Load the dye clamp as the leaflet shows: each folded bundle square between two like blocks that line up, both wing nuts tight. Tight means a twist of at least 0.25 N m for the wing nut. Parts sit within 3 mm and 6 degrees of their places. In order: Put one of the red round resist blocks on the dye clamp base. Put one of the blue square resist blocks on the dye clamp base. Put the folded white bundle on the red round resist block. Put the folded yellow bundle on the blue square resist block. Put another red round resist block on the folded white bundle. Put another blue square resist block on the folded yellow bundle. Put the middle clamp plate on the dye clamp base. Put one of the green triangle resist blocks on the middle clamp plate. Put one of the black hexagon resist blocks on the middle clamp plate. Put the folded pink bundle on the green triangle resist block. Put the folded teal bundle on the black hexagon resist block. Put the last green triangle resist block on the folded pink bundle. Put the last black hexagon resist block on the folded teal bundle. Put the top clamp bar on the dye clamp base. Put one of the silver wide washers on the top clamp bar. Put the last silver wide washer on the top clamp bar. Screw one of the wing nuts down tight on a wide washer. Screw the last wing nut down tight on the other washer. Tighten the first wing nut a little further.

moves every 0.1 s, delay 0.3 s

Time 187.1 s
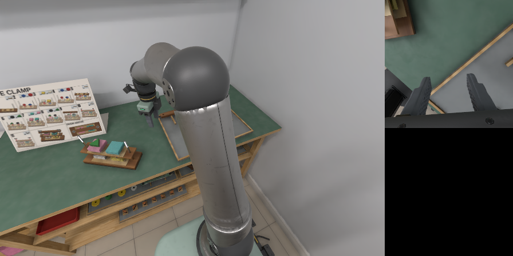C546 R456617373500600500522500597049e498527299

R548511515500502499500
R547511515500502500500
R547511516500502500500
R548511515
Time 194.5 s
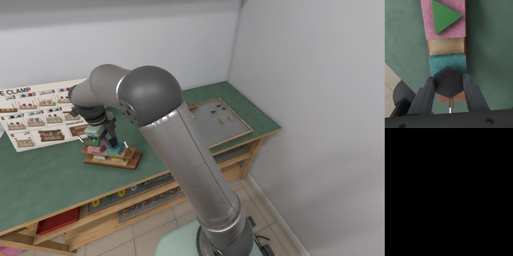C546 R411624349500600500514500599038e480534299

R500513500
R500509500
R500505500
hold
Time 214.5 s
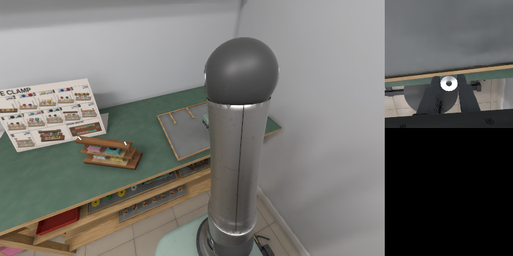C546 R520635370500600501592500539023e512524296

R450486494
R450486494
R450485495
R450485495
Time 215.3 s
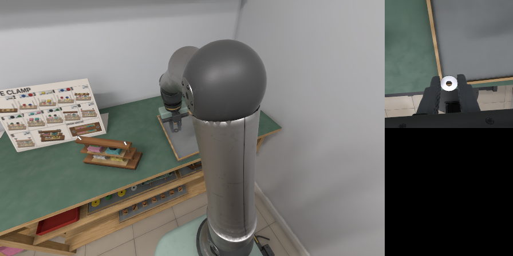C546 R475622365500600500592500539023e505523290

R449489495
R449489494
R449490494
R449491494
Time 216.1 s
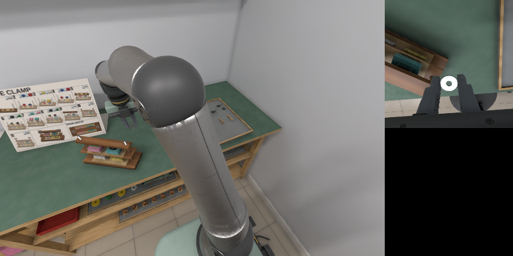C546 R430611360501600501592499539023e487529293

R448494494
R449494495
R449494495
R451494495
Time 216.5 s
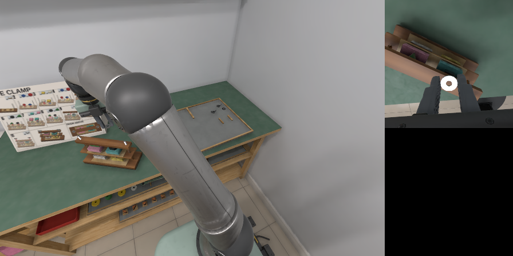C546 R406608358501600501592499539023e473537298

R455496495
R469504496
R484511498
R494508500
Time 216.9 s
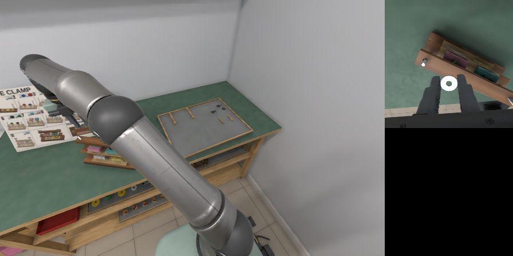C546 R384605355501600501592499539023e457552303

hold
hold
hold
R500508500
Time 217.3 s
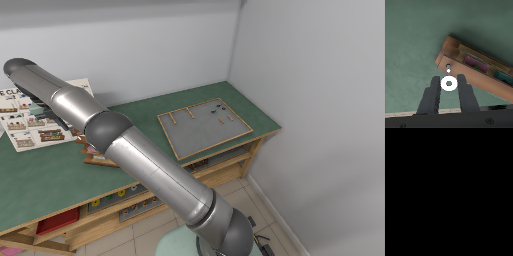C546 R375607354500600501592499539023e450562306

R500516500
R500518500
R500517500
R500515500
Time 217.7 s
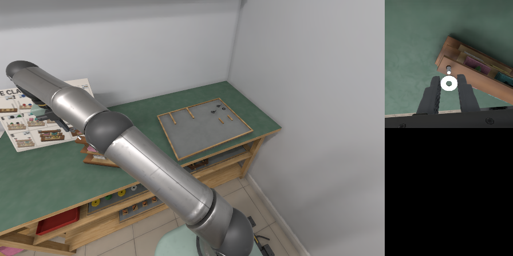C546 R375610354500600501592499539023e450562306

R500511500
R500508500
R500506500
R500504500
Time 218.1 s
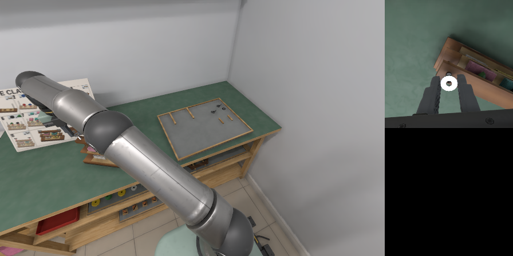C546 R375617354500600501592499539023e451561305

hold
R500500500
hold
hold
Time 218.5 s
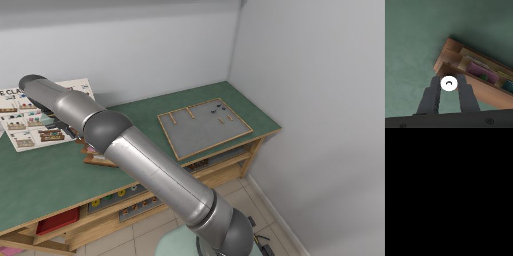C546 R375619354500600501592499539023e451561305

R500504500
R500507500
R500508500
R500508500
hold
R500501500
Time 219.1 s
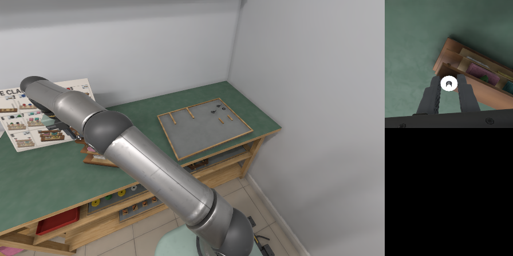C546 R375621355500600501592499539023e451561305

hold
hold
R500500500501500500514
R500500500501500500513
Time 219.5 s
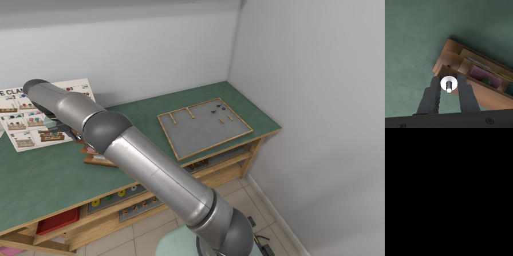C546 R375623354500600501592499539023e450561305

hold
hold
R500496500
R500488500
R500483500
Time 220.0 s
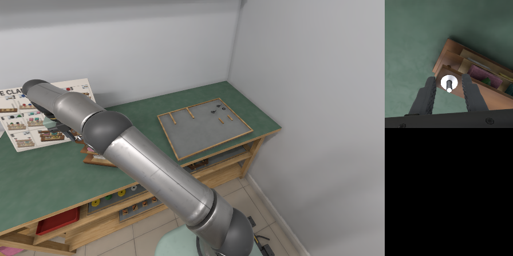C546 R375623354500600502592499539036e451560304

R500484500
R500489500
hold
R500499500
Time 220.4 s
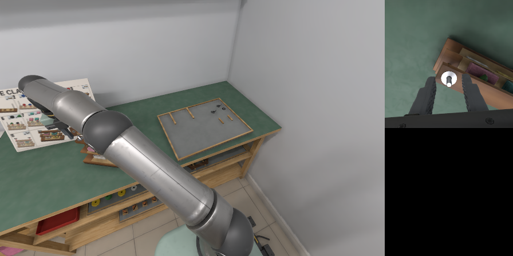C546 R375618354500600502592499539036e451560304

hold
hold
R500498500
R500494500e499494499
R500488500e499487499
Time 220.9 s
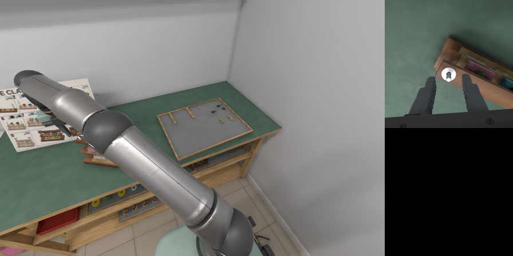C546 R375616354500600502592499539036e451560304

R500482500e499482499
R500478500e500481500
R500476500e500481501
R500477501e500481501
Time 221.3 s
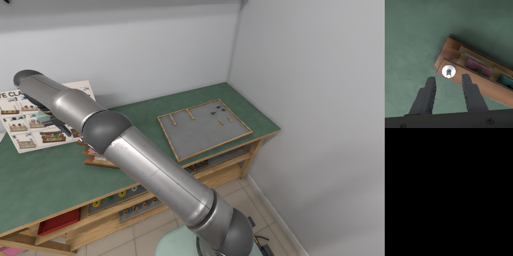C546 R375615354500600502592499539036e451560304

R500480500e500480500
R500480500e500480500
R500480500e500480500
R500482500e500480500
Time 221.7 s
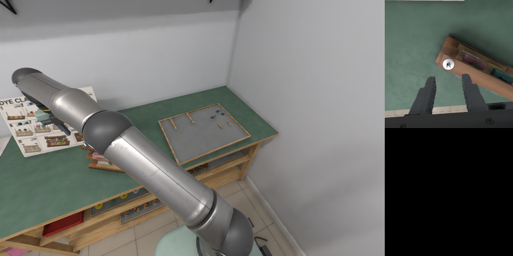C546 R375614355500600502592499539036e451562304

R500482500e500480500
R500481500e500480500
R500479500e500480500
R500479500e500480500
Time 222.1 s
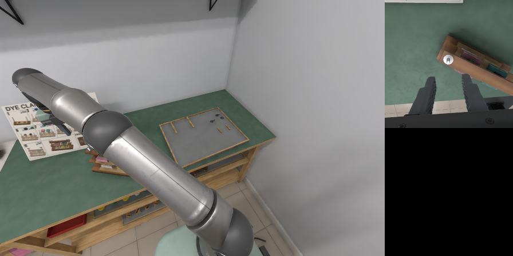C546 R375614354500600502592499539036e451562304

R500480500e500480500
R500481500e500481500
R500483500e500481500
R500487500e500481499
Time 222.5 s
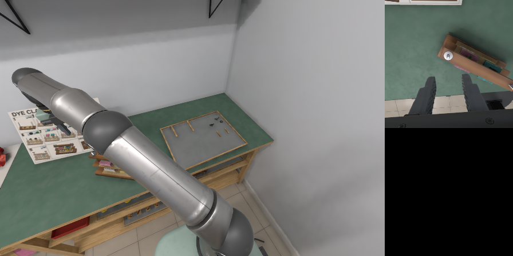C546 R375614355500600502592499539036e451562304

R500493500e500486499
hold
hold
R500499500
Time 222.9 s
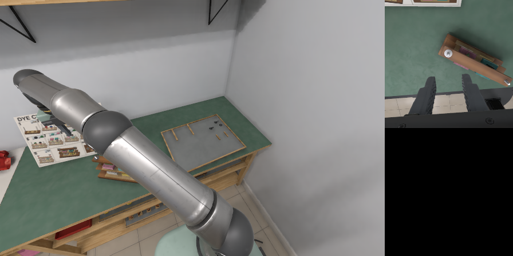C546 R375615355500600502592499539036e451561304

hold
hold
B500496500
B500485500
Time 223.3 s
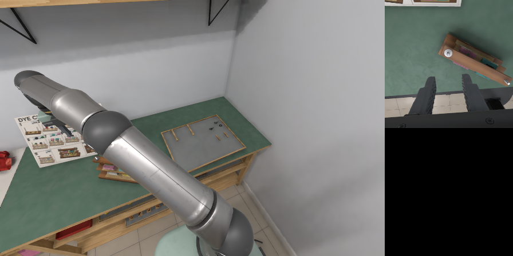C546 R375616354500600502592499539036e451560304

B500471500
B500466500
B500472500
B500487500
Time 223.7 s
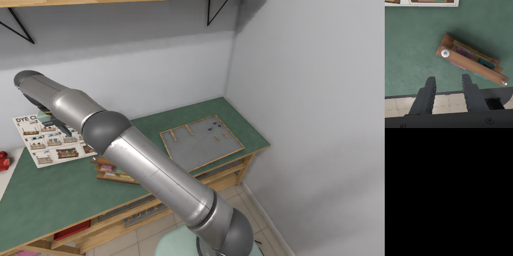C546 R375616355500600502592499539036e451560304

hold
hold
hold
hold
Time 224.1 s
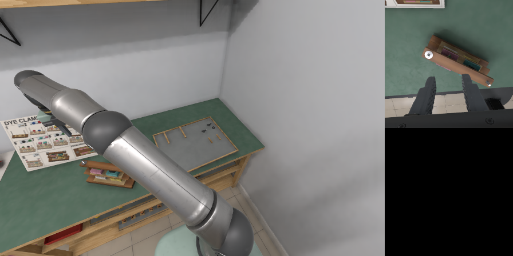C546 R375615354500600502592499539036e450560304

hold
R502488501
R507478504
R522485511
R537499519
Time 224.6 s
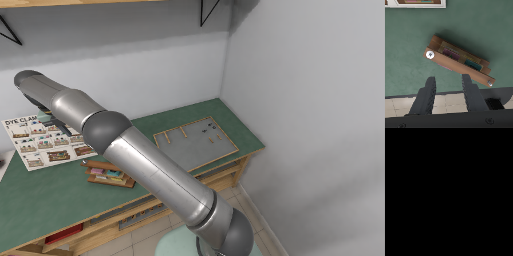C546 R375616354500600502592499539036e451560304

R544509523
R545515524
R544518524
R545518524
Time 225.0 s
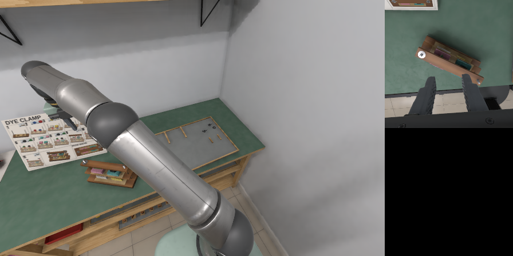C546 R384610359500600502592499539036e457553304

R545518524
R545518523
R545519523
R544518524
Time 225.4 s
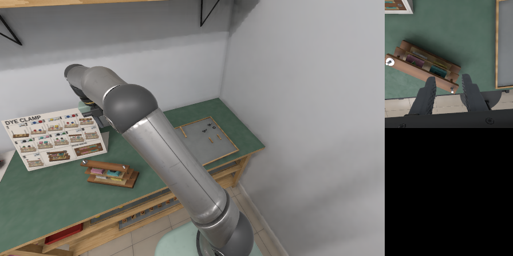C546 R404618370500600502592499539036e468545306

R544518524
R545518524499500500500
R545518524
R545519524
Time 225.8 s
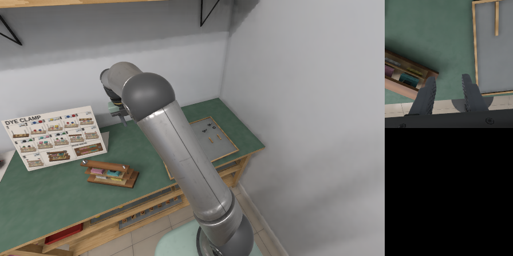C546 R425626380500600502592499539036e476541310

R545519523
R545518524
R544519524
R544519523
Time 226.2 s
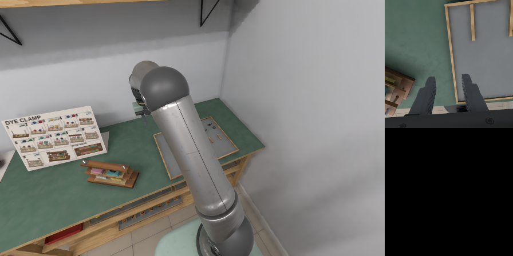C546 R445635391500600501592500539036e483541316

R545518524
R545518524
R545519524e512513519
R545519524e513514520
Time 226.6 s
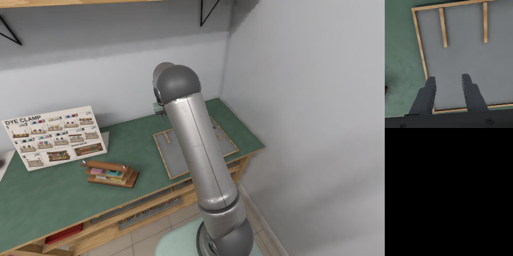C546 R465643401500600501592500539036e490544324

R544518524
R545518524
R545519523
R544519524
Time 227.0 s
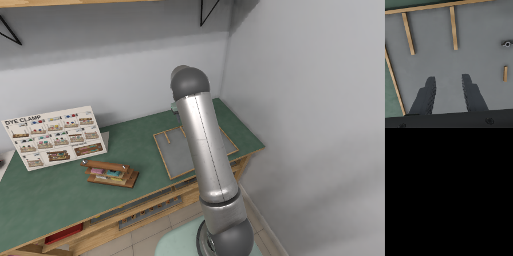C546 R483650411500600501592500539036e496550333

R544519524
R545519523
R545518523
R544518524
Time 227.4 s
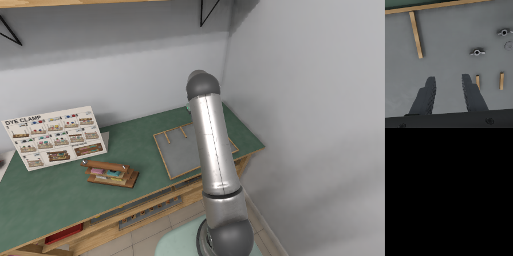C546 R505660423500600501592500539036e505558342

R542520523
R538521520500500500500
R525520513
R511519506
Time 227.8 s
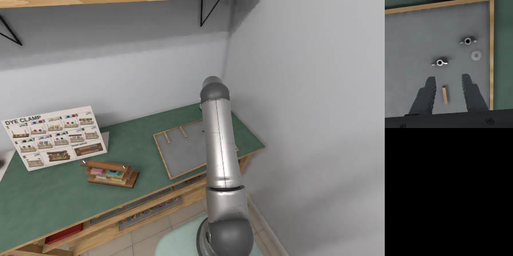C546 R526668433500600501592500539036e516571351

R502511502
R500503501
R500500500
hold
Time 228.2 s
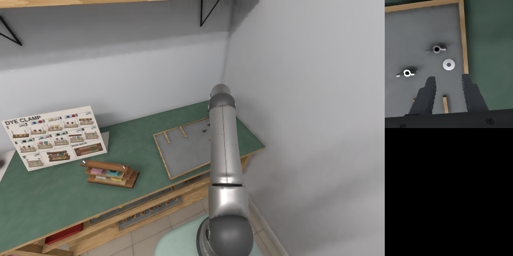C546 R537677439500600500592500539036e524583357

R500501500500499500503
R500506499500491500500
R501512499500482500495
R502518498500474500500
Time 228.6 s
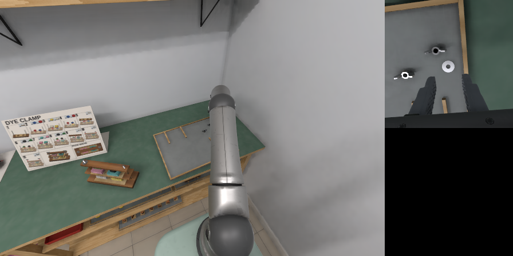C546 R537678439500600501592500539036e524583357

R502521498500470500500
R502521498500475499500
R501521499500485499500
R500517500500493500500
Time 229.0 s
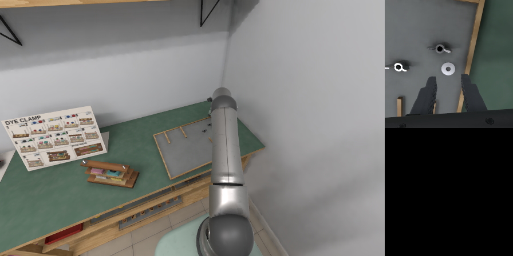C546 R538684438500600500575500566034e526586357

R500512500
R500506499
hold
hold
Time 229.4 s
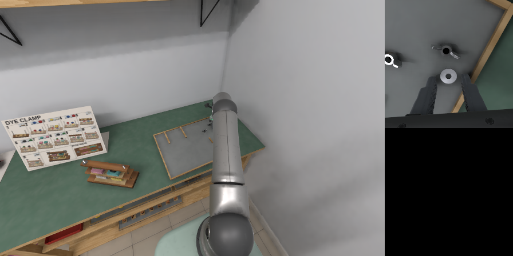C546 R538692438500600501560499580033e527591359

R500506499499500501485
hold
hold
hold
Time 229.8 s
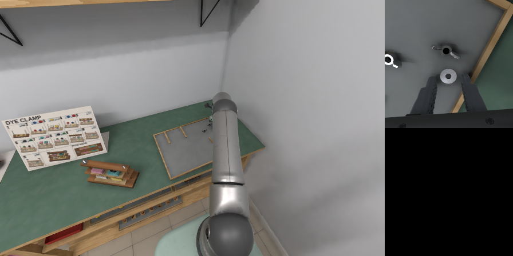C546 R538692438501600501560498580034e527590359

R499502499
R499495498
R499485499
R500476500
R500477500
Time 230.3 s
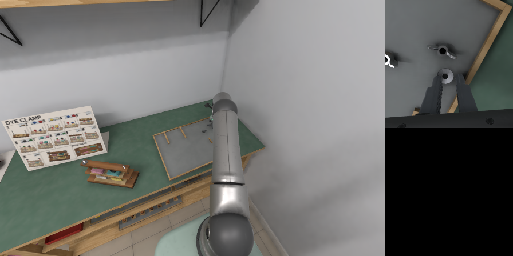C546 R538692438501600501560499580019e527591359

R500483499
R500490500
R500496500
hold
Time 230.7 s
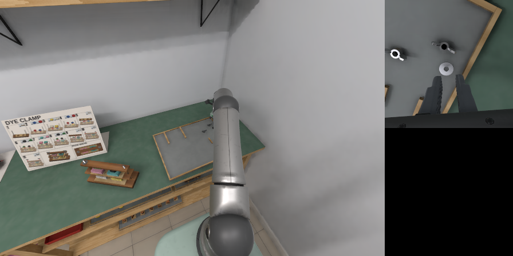C546 R538684438500600501560500580019e527585357

hold
hold
R500500500500500500517
hold
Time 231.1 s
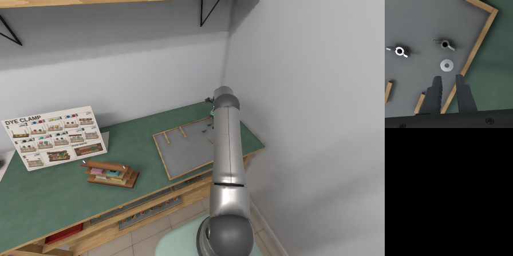C546 R538681438500600500560500580019e528583357

hold
hold
R500497500
R500492500
R500492500
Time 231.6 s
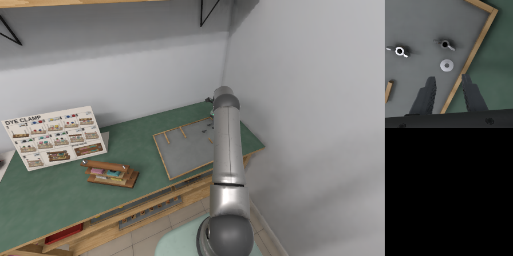C546 R538681438500600500560500580036e528583357

hold
hold
hold
R498511500500500500496
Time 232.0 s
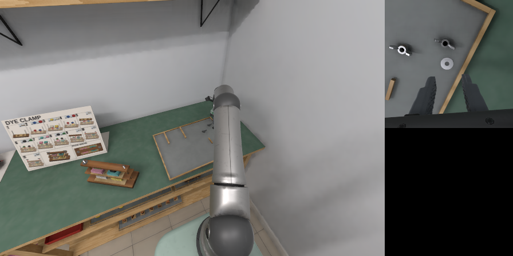C546 R538679438500600500560500580036e527582356

R496524501
R495530502
R497528501
R499522500
R500514500
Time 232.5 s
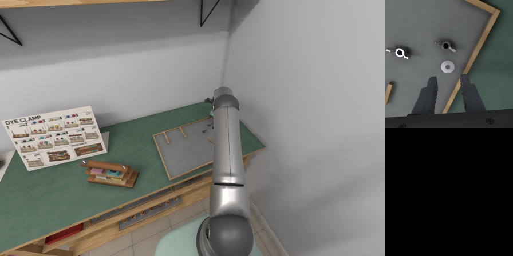C546 R537684438500600500560500580032e527585357

R500506500
hold
hold
R500500500500500500487
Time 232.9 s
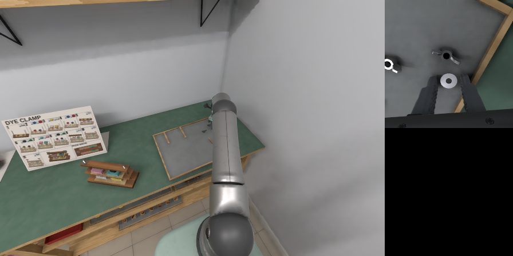C546 R537694438500600500560500580032e527592359

hold
hold
hold
R500496500
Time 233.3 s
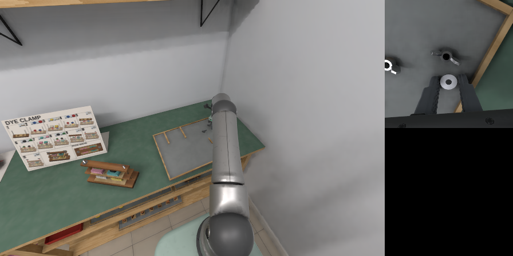C546 R537694438500600500560500580023e527592359

R500489500500500500493
R500482500500500500504
R500477500
R500478500
R499482500
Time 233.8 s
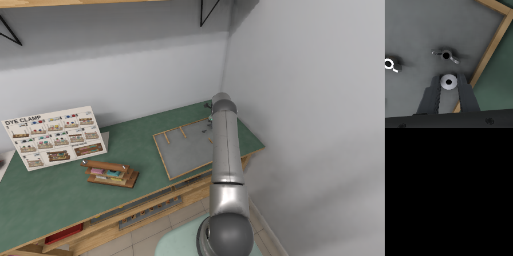C546 R537692438500600500560500580023e527590359

R499490500
R500496500
hold
hold
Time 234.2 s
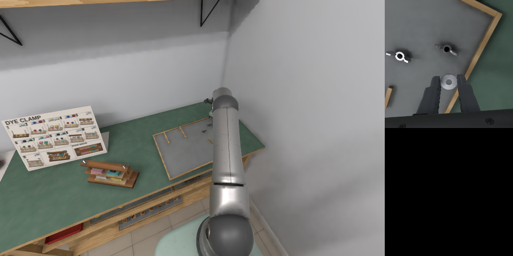C546 R536682438500600500560500580023e527585357

R500500500
R495498496
R487496489
R476492481e481475491
R467489474e476468487
